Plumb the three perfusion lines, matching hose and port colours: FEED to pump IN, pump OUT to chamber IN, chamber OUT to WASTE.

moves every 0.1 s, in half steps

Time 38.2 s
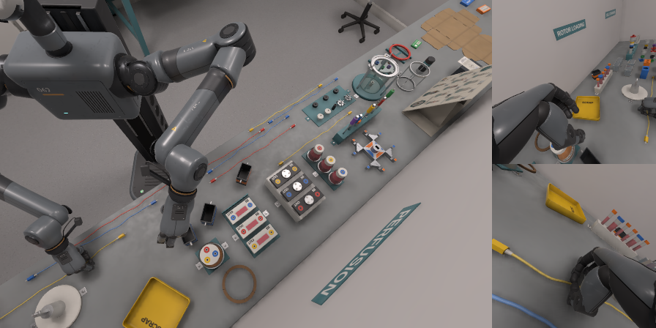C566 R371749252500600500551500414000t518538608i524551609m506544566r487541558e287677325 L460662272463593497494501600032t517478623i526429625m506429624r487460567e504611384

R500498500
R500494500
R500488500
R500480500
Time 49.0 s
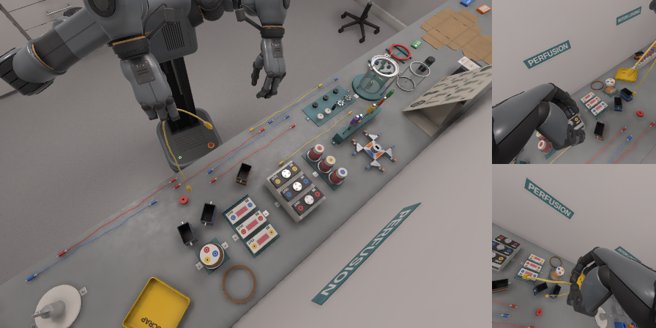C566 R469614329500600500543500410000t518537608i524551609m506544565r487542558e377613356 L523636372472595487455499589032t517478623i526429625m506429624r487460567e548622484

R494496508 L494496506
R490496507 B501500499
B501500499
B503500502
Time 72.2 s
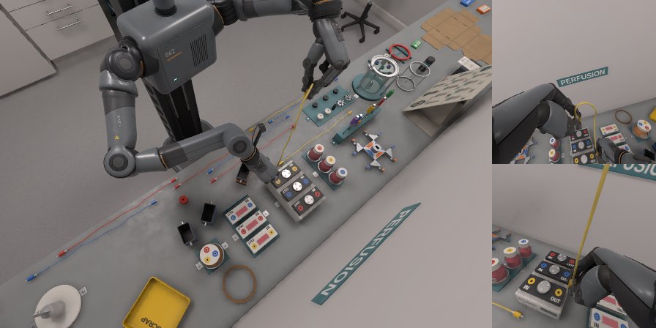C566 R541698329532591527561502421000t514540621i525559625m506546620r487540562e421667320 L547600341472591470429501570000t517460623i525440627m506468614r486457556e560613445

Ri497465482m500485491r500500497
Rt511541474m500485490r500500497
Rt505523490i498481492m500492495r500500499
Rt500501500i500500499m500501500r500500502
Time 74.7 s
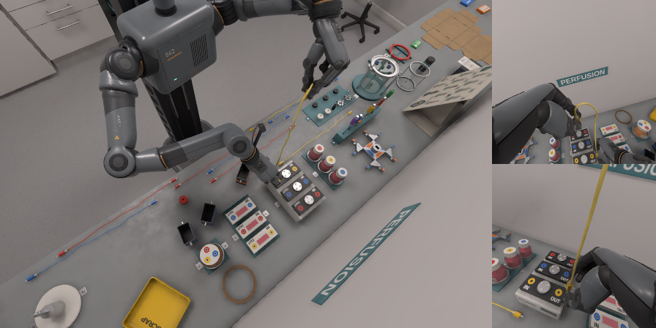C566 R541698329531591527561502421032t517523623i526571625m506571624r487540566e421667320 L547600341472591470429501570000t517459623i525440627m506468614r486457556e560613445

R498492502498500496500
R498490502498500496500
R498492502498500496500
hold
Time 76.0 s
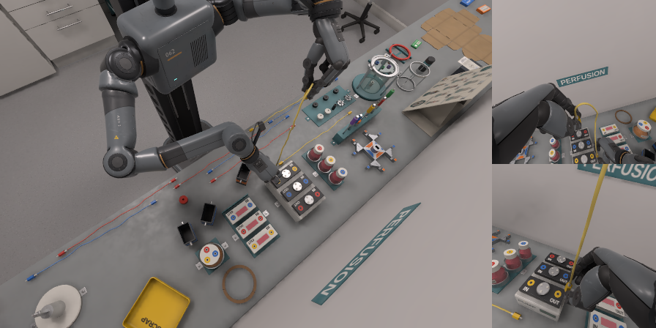C566 R541696329532591525561500421019t517528623i525563624m506564624r487540566e421667320 L547600341472591470429501570000t517459623i525440627m506468614r486457556e560613445

Rt500503500i500496500m500495500
Rt500503500i500496500m500495500
Rt500504500i500495500m500495500
Rt500504500m500495500
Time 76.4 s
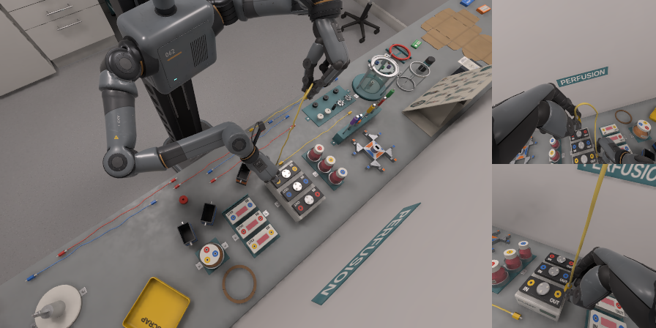C566 R541696329532591525561500421010t517531623i524558624m506558625r487540566e421667320 L547600341472591470429501570000t517459623i525440627m506468614r486457556e560613445

Rt500504500i500496500m500495500
Rt500499500i500499500m500495500
Rt501508497i500495498m500497498
Rt501507498m500498498r500500499
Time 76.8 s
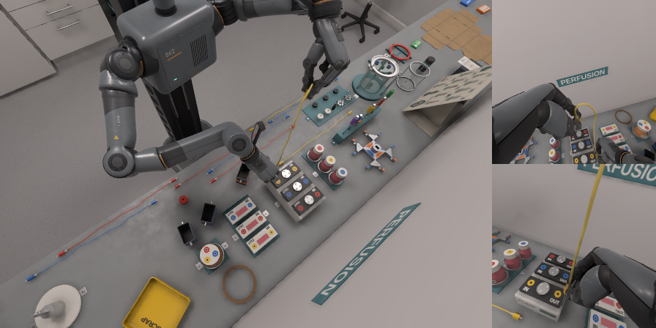C566 R541696329532591525561500421004t517534623i524555624m506553624r487540566e421667320 L547600341472591470429501570000t517459623i525440627m506468614r486457556e560613445

Ri500496499m500499499r500500498
hold
Rt500504499r500501498
Ri500497499m500499500r500501498
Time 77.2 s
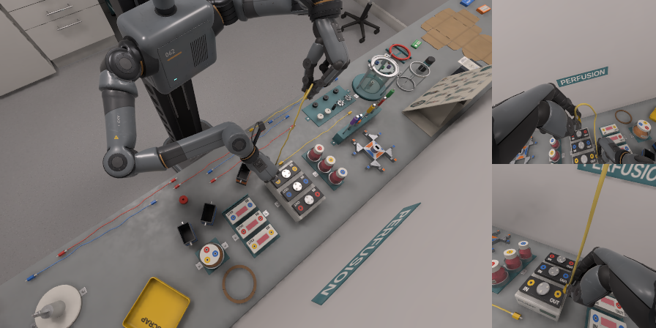C566 R541696329532591525561500421000t517538622i524553624m506552623r487540564e421667320 L547600341472591470429501570000t517459623i525440627m506468614r486457556e560613445

Rt500506498i500496498m500498499r500501498
Rt501506498i500495498r500500498
Rt501506498
Rt500501500i500501500m500504501r500499500
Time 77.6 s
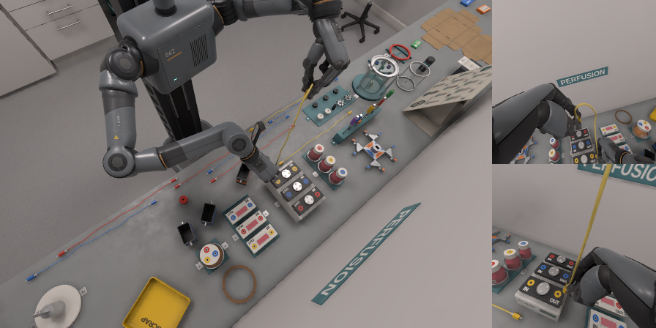C566 R541696329532591525561500421000t517539622i524553624m506550622r487541562e421667320 L547600341472591470429501570000t517459623i525440627m506468614r486457556e560613445

Rt500491501i501510501m500514502r500499503
Rt500484502i502517501m500520502r500499505
Rt500483501i502516500r500500504
Rt500490501
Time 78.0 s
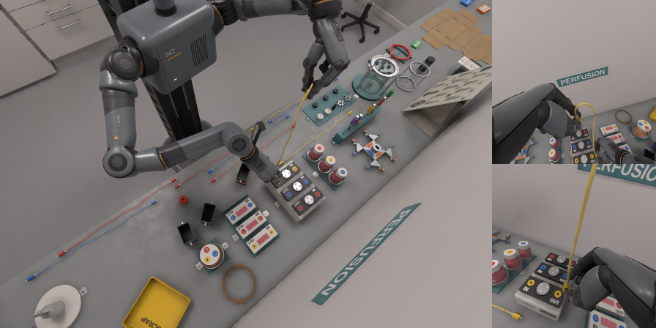C566 R541696329532591525561500421025t517526623i525568625m506568625r487540566e421667320 L547600341472591470429501570000t517459623i525440627m506468614r486457556e560613445

Rm500503500
Ri500501500
hold
hold
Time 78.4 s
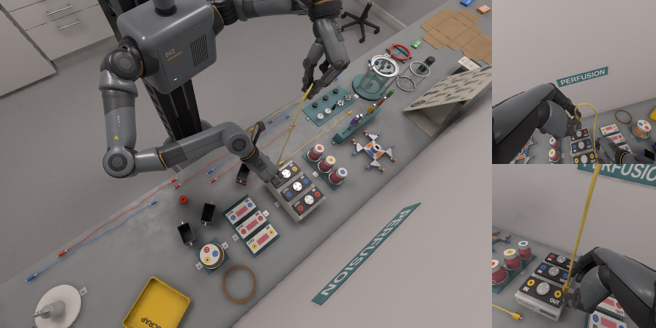C566 R541696329532591525561500421032t517522624i526572624m506571625r487540567e421667320 L547600341472591470429501570000t517459623i525440627m506468614r486457556e560613445

hold
hold
hold
hold
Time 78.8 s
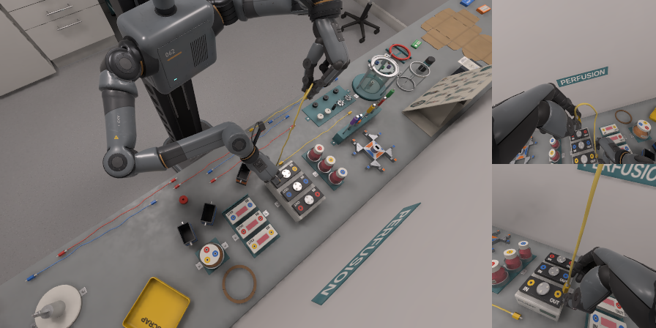C566 R541696329532591525561500421032t517522624i526572624m506571625r487540567e421667320 L547600341472591470429501570000t517459623i525440627m506468614r486457556e560613445

hold
hold
hold
hold
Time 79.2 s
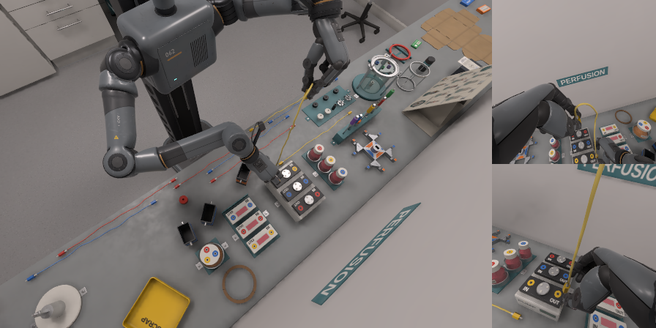C566 R541696329532591525561500421032t517522624i526572624m506571625r487540567e421667320 L547600341472591470429501570000t517459623i525440627m506468614r486457556e560613445

R502502502
R504506502500502500500
R504508502
R504510502502504500500
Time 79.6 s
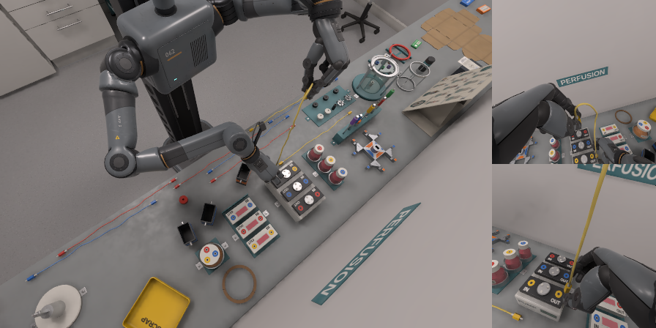C566 R542697330533591525560500420032t517522624i526572624m506571625r487540567e422668320 L547600341472591470429501570000t517459623i525440627m506468614r486457556e560613445

R504510500
R502506500500502500500
R500502502500502500500
hold
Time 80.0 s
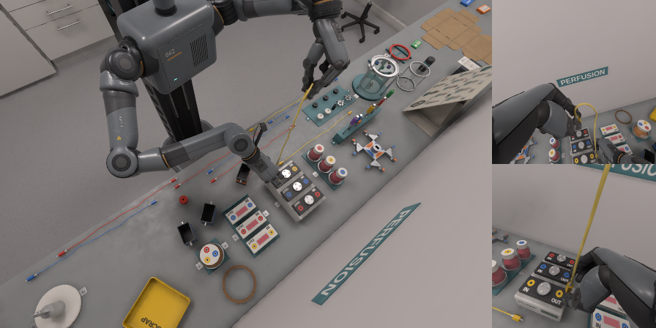C566 R542699330533591525558501419032t517522624i526572624m506571625r487540567e423669321 L547600341472591470429501570000t517459623i525440627m506468614r486457556e560613445

R500500500
hold
R500500500500500498500t500503500i500498500m500497500
R498498500500500496500t500506500i500496500m500495500
R498496500500500496500m500495500
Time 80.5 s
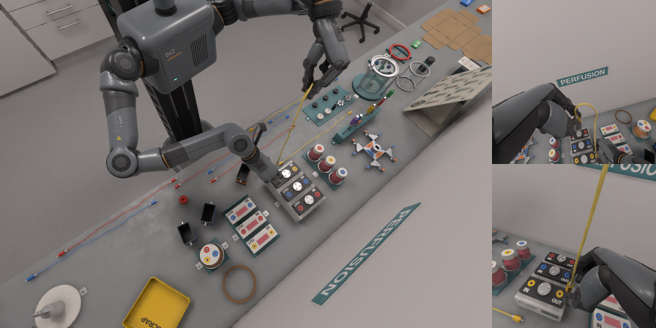C566 R542699330534591525558500419028t517525624i526570624m506568625r487540567e422669321 L547600341472591470429501570000t517459623i525440627m506468614r486457556e560613445

R498496500t500505500i500496500m500495500
R498498500500500498500t500504500i500496500m500495500
Rt500504500i500496500m500495500
Rt500504500i500496500m500495500
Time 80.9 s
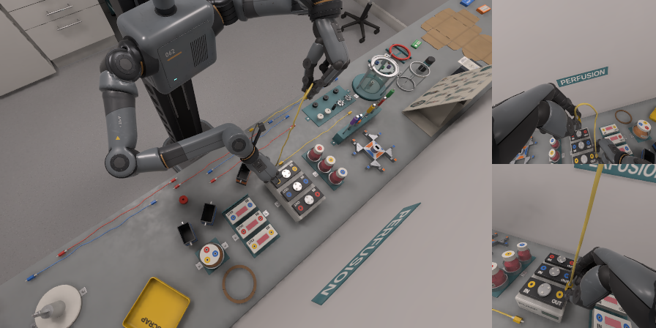C566 R542698330536590525558500419017t517530624i525565624m506562625r487540567e421669321 L547600341472591470429501570000t517459623i525440627m506468614r486457556e560613445

Rt500504500i500496500m500495500
Rt500505500i500496500m500495500
Rt500505500i500496500m500495500
Rt500505500i500495500m500495500
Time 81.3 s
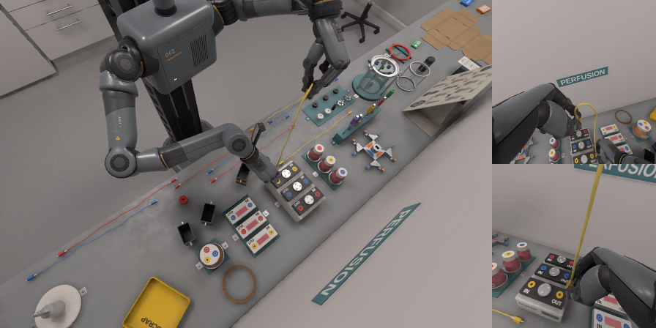C566 R542698330536590525558500419007t517535624i525561625m506556625r487540567e421669321 L547600341472591470429501570000t517459623i525440627m506468614r486457556e560613445

Rt500501500i500499500m500497500
Rt502519492i499491496m500492495r500500499
Rt505537480i498481492m500485490r500500497
Rt509547467i498473486m500480485
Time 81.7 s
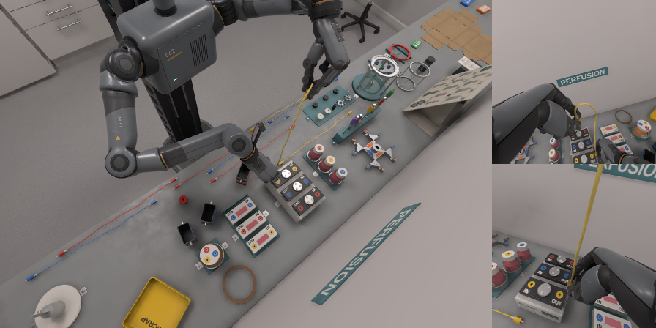C566 R542698330536590525558500419000t516541622i525561625m506549621r487540566e421669321 L547600341472591470429501570000t517459623i525440627m506468614r486457556e560613445

Rt509542472i498471486m500484489r500500497
Ri497469485r500500497
Rm500484490r500500497
Ri497468484r500500497
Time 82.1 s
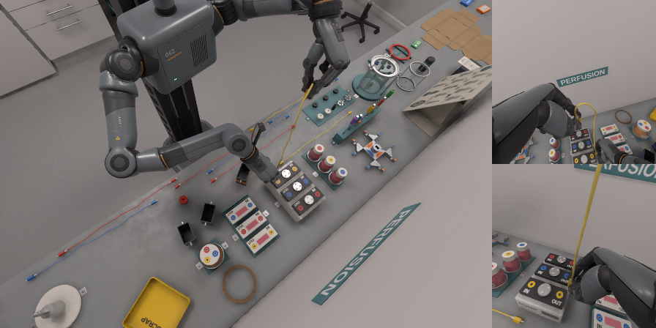C566 R542698330536590525558500419000t515543621i525562625m506547620r487540562e421669321 L547600341472591470429501570000t517459623i525440627m506468614r486457556e560613445

Rt510541473r500500497 L502502500
R504494500 L508508502
R506488498r500501498 L516518505
R512478495 L530534508500502502500
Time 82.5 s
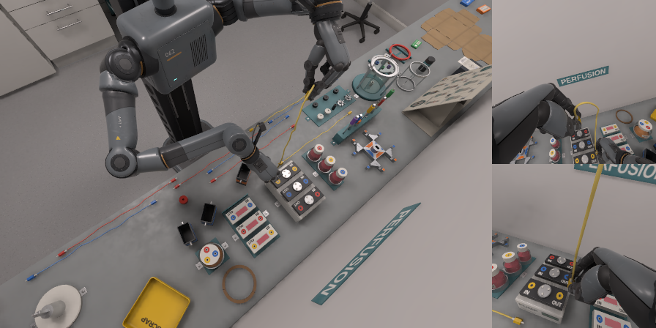C566 R542697329536590525558500419000t515543621i525562625m506547620r487540559e422669321 L548602342472591470429501570000t517459623i525440627m506468614r486457556e560614446

R518468493498498502500 L543548511
R523460491i497467483m500484489r500501498 L555560515500502500500
R523454489 L561568516500504500500
R523450487500498502500 L563572516500504500500
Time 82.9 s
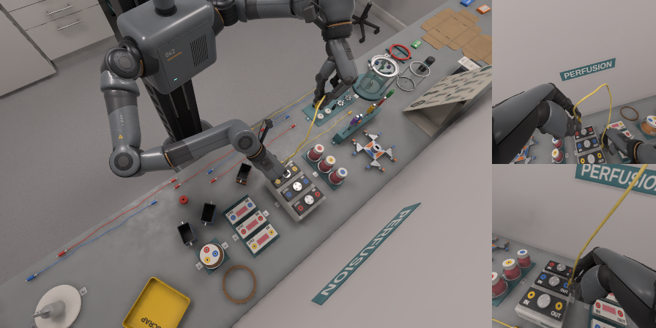C566 R547689327535590525559499419000t515543621i525562625m506546620r487542557e427665320 L560615344470591470431501572000t517459623i525440627m506468614r486457556e564623453

R523450489e530466494 L563572516500504500500
R523452489498500502500 L563572516500504500500
R523452487498500502500 L563572516
R525452487498498502500 L563570516500502500500e504524532
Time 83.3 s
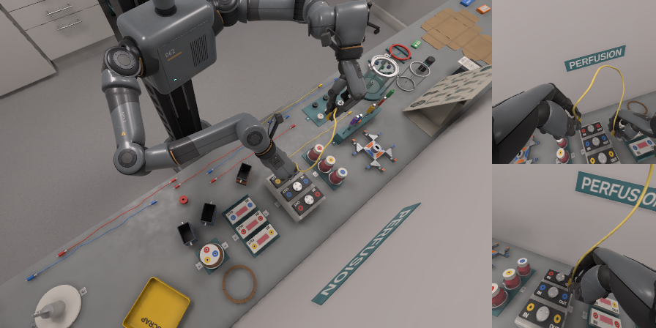C566 R552678325533591524560500420000t515543622i525562625m506546620r487542556e434658319 L574631348470591471432501574000t517459623i525440627m506468614r486457556e566631461

R525452487498498502500 L563572516500504500500e502524526
R523452489 L563572518500504500500
R523452489498498502500t511541473i497466483r500501500 L563574518500504500500
R523456489t510543470i497470486 L563570516
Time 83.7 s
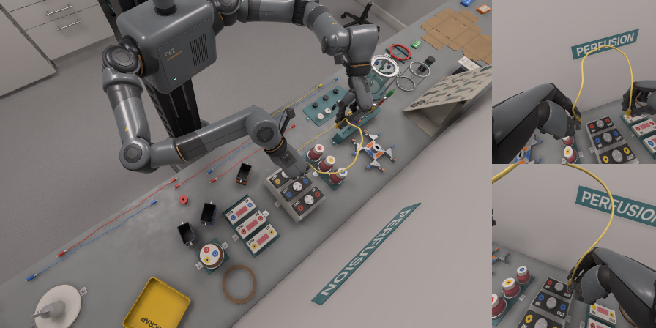C566 R558667322531592524561500421000t516543622i525562625m506546620r486542556e441652319 L588647351469591472435501576000t517459623i525440627m506468614r486457556e566638466

R521468489 L563572516500502500500
R515486491 L563570516500504500500
R510508495 L563570514
R506530496 L559574514500502498500
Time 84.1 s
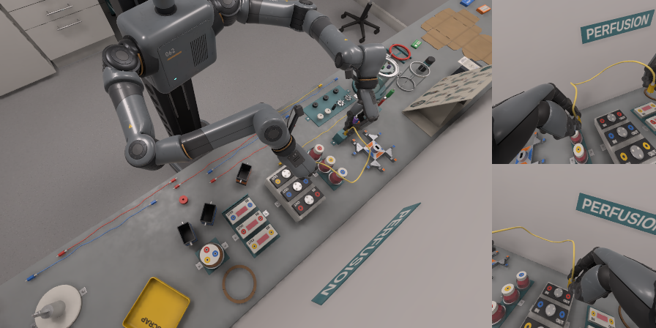C566 R561664320531592523561500421000t516543621i525563626m506546620r486543556e444650320 L603663354468591472436501577000t517459623i525440627m506468614r486457556e566644466

R502546498 L553576513500504498500
R500552500500500500500 L541580511
R500550500 L528584508e498526496
R500544500 L514590505500500500500e496528500
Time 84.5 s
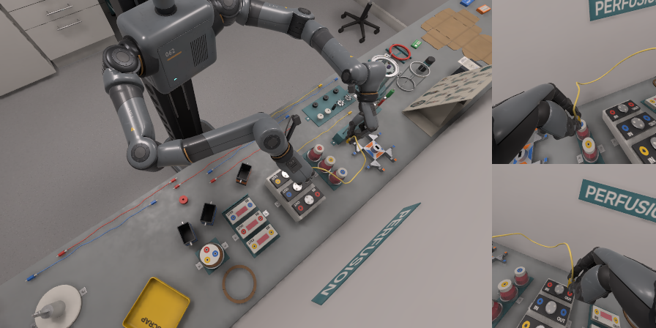C566 R562675320531592523561500421000t516544621i525563626m506546620r486543556e443655321 L612681357468591473438501578000t517459623i525440627m506468614r486457556e565650465

R498538500 L504592502
R498532500 L500588500
R500528500 L498582500
R500520500 L498566500
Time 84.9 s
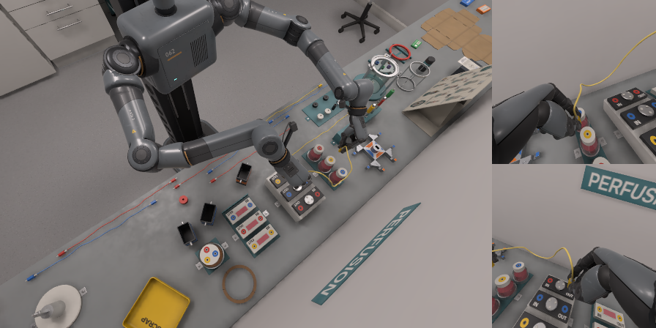C566 R562682320531592523561500421000t516544621i525563626m506546620r486543556e442659322 L613701357468591473438501578000t517459623i525440627m506468614r486457556e564658464

R500516500e498498498 L500548500
R500508502e500496498 L500530502
L498518502
R498500502
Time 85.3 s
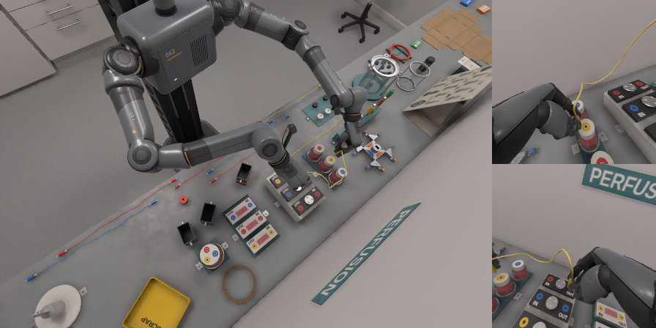C566 R562685320531592523561500421000t516544621i525563626m506546620r486543556e442659321 L613709357468591473438501578000t517459623i525440627m506468614r486457556e563661463

hold
hold
hold
L496504496
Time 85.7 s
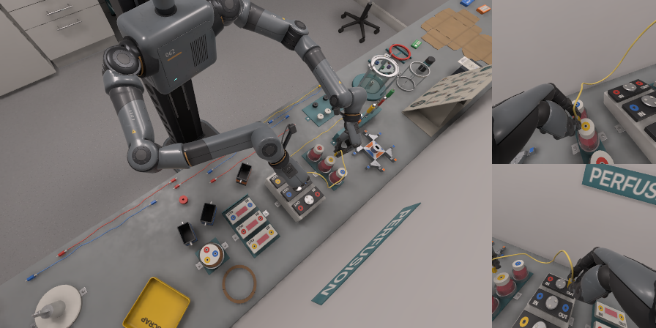C566 R562685320531592523561500421000t516544621i525563626m506546620r486543556e442659321 L613709357468591473438501578000t517459623i525440627m506468614r486457556e563661463

L490508491500502498500
L487510487
L487512487
L490512493
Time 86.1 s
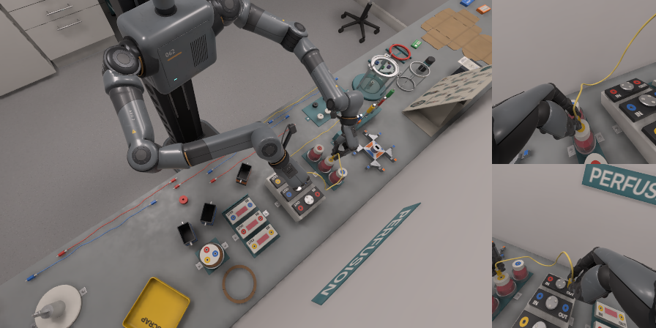C566 R561685320531592523561500421000t516544621i525563626m506546620r486543556e442659321 L610712354468591473438502579000t517459623i525440627m506468614r486457556e562662462

L496510498
L500510500
R500500500 L500514500
Ri497468485m500484489 L498516502
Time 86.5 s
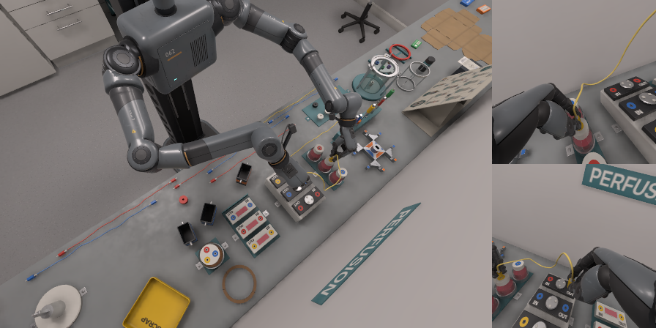C566 R561685320531592523561500421000t516544621i525563626m506546620r486543556e442659321 L610714354468591473438502579000t517459623i525440627m506468614r486457556e562663462

R500500500500498502500 L498518504
L498524504
R504502498500500500500 L498530502
R504502498 L498532502
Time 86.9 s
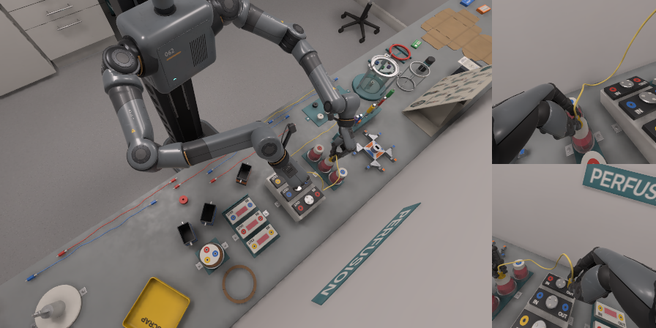C566 R561684320530592523562500421000t516544621i525563626m506546620r486543556e442658321 L610715354469591472438503579000t517459623i525440627m506468614r486457556e562664462

L498536504504502500500
Lt509453467i497539481
L500534502
L500526502504500502500
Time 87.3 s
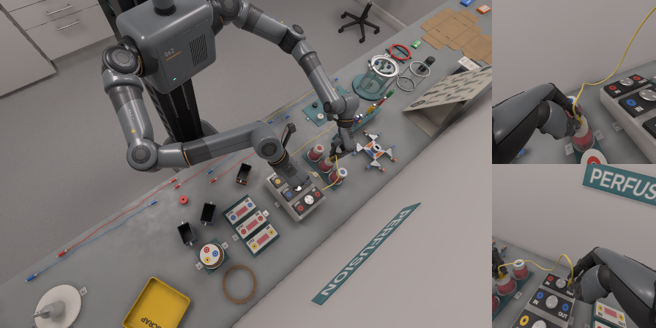C566 R561684320530592523562500421000t516544621i525563626m506546620r486543556e442659321 L610716355469591472439503579000t516458622i525439628m506468614r486457556e561665462

hold
R502504496 L500524500
R504504496 L500518500
L500510500
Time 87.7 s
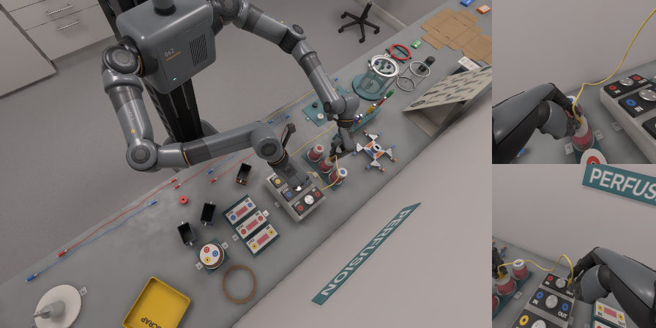C566 R561684320530592523562500421000t516544621i525563626m506546620r486543556e442659321 L610716355469591473438502579000t516458622i525439628m506468614r486457556e561665462

L502502500e504490502
L502496500
L502494500
hold
R500498502
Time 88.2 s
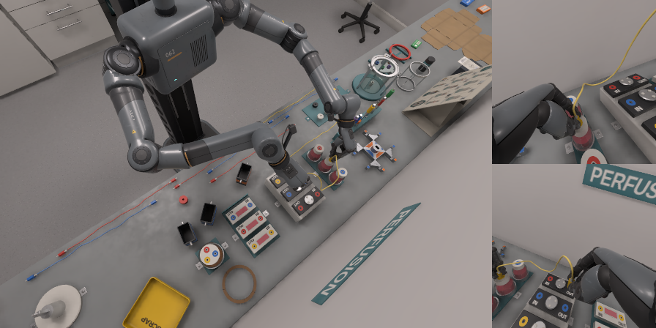C566 R562685320530592523562500421000t516544621i525563626m506546620r486543556e442659321 L610715355468591474439501579000t516458622i525439628m506468614r486457556e562663462

hold
Lt507463479i497531488m500503498
Lt502486495i499511497m500501499
Lt500501500i500499500m500499500
Lt500501500i500499500m500498500
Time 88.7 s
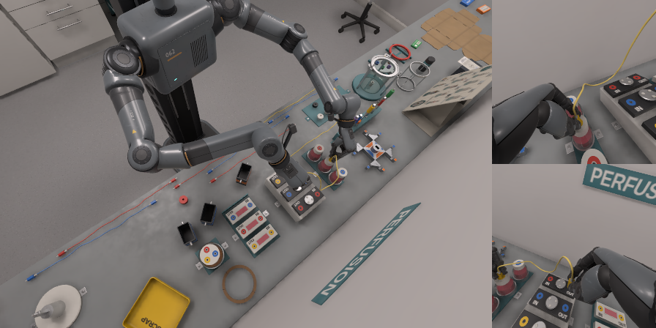C566 R562685320530592523562500421000t516544621i525563626m506546620r486543556e442659321 L610715355468591474439501579000t517459623i525437628m506468614r486457556e562663462

Lt499502499i500499499m500497500
Lt498502500i500499500m500496501
L498498498t498506500i500497499m500489504r500501502
Lt498512501i501495498m500480508r500501505
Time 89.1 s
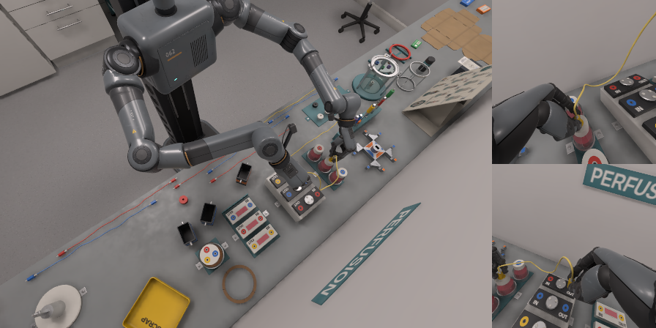C566 R562685320530592523562500421000t516544621i525563626m506546620r486543556e442659321 L610715355469591474439502579000t518460622i525434628m506466613r486457557e562663462

R498500498 L498500496t499518501i501493497m500469510r500501505
Lt499517501r500501505
Lt500509500i500497499m500481504r500501505
Lt500503500m500490502r500501504
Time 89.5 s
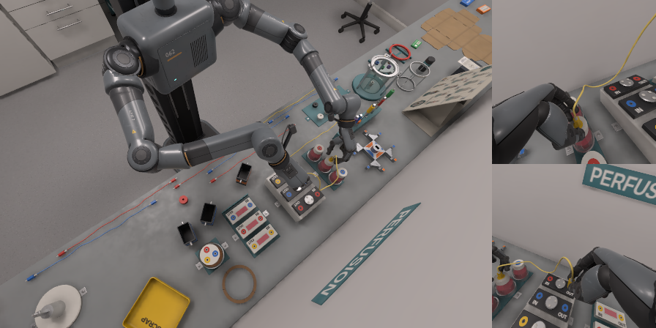C566 R561685320530592524562500421000t516544621i525563626m506546620r486543556e442659321 L610715354469591474439502579029t517477623i526428625m506435623r487459563e562663462

R500500502 L500500504i500501500r500501503
hold
hold
R502500502 Lm500499500r500500501
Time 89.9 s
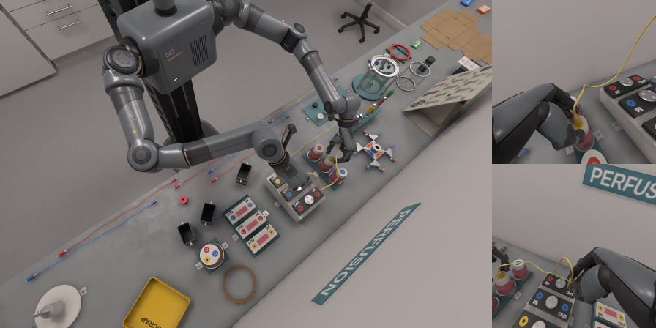C566 R561685320530592523562500421000t516544621i525563626m506546620r486543556e442659321 L610715355469591474439502579032t517478623i526429625m506430624r487460566e562663462

R502500506
R503500518 L502498502
R504504536502500498500 L506492504
R507506555504500496500 L511484511
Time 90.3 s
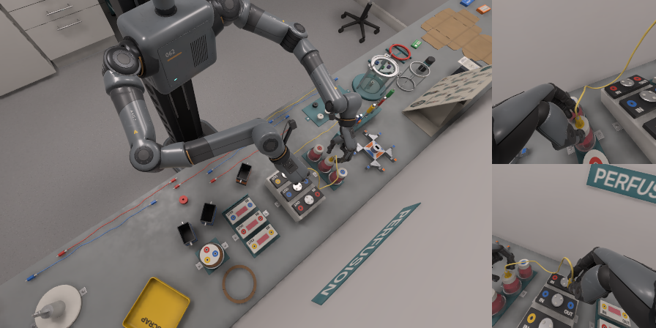C566 R562685326531592525562500421000t516544621i525563626m506546620r486543556e443660322 L611714355468591474439501579032t517478623i526429625m506429624r487460567e562663462

R510510567504500496500 L517476515
R510524567504500496500 L523462519
R507540557 L525452526502500500500
R504558536502498498500e499528512 L516442533
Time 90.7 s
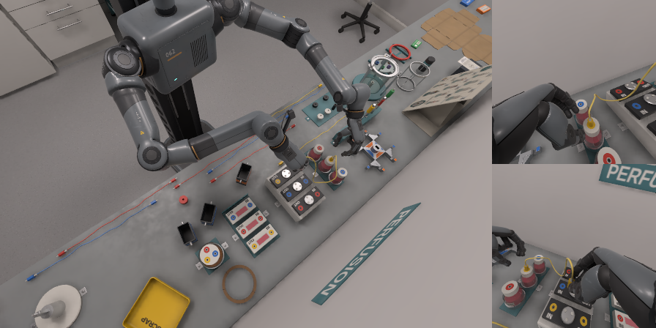C566 R565692339533591527562501421000t516544621i525563626m506546620r486543556e445665325 L616705360468591475439501579032t517478623i526429625m506429624r487460567e563659464

R503570518e493528510 L502436540502500500500
R500576506e491530511 L485436547502500498500
R498572502e491530511 L471438550502500498500
R498560502e493526512 L467442550504500498500
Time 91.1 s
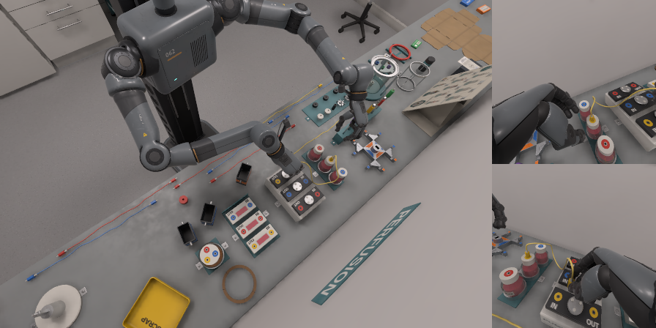C566 R564708341533590528562501422000t516544621i525563626m506546620r486543556e444671328 L612691371470592476438501579032t517478623i526429625m506429624r487460567e564653477

R500546500e495520510 L469452542
R500530498e498512506 L478466529
R500518498e498506502 L485482517
R500508498 L494492508502500500500
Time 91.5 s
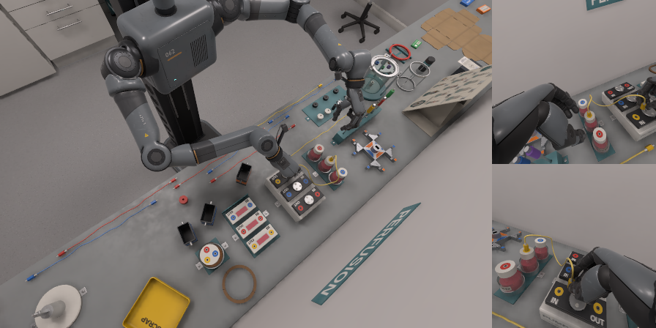C566 R565714341533590528562501422000t516544621i525563626m506546620r486543556e443674329 L608685377471593477438500579032t517478623i526429625m506429624r487460567e563648486

hold
L498500500
L498500500
R500500502
R504504506500502498500
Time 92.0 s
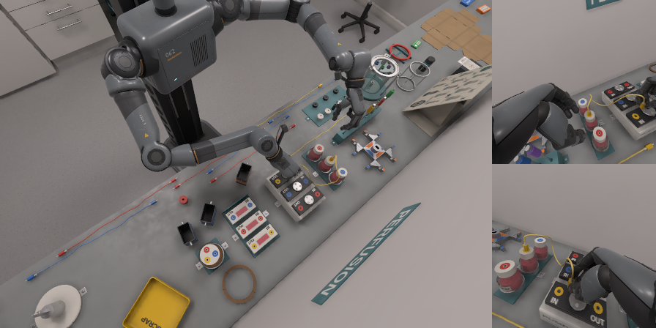C566 R565714341533590527562501422000t516544621i525563626m506546620r486543556e443674329 L608684377471593477438500579032t517478623i526429625m506429624r487460567e563647486

R507510512500502496500
R511514519498500494500
R513516519498500492500
R511514515498502494500
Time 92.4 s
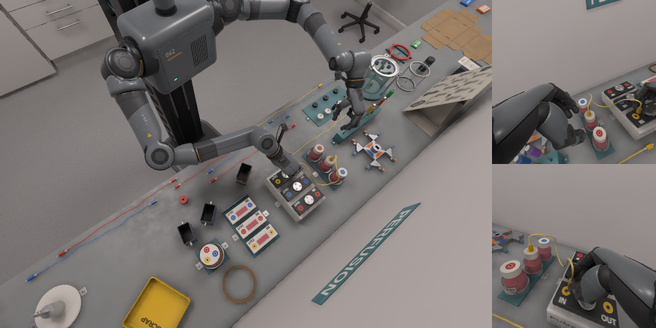C566 R567717344538589527562497421000t516544621i525563626m506546620r486543556e444677331 L608684377471593477438500579032t517478623i526429625m506429624r487460567e563647486

R507512510
R502512504500500498500
R500514500
R498516500
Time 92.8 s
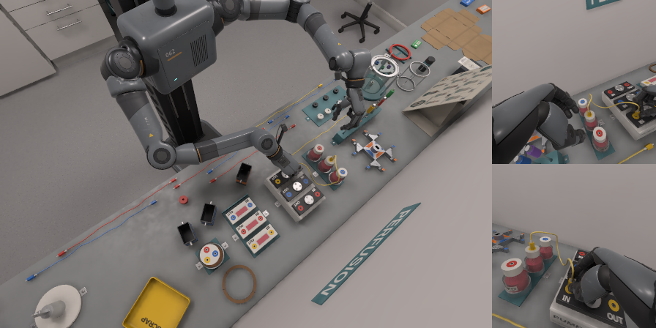C566 R568720345539588526561496421000t516544621i525563626m506546620r486543556e445679333 L608684377471593477438500579032t517478623i526429625m506429624r487460567e563647486

R498518502
R498524502
R498528502
R498532502
